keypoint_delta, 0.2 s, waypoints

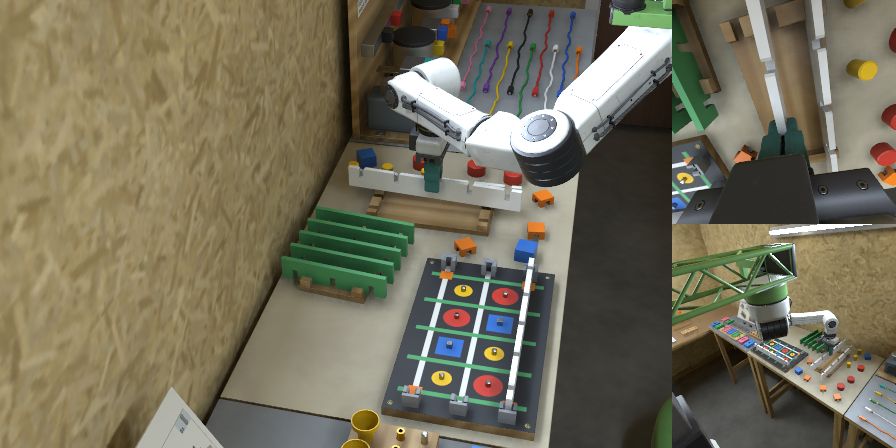R 148 1001 1511, 0 100 0, 33 0 95, 9. Base. Camera 1081, -3 59 81, 100 4 0

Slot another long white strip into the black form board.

R504489466500501510499501492 B500500500
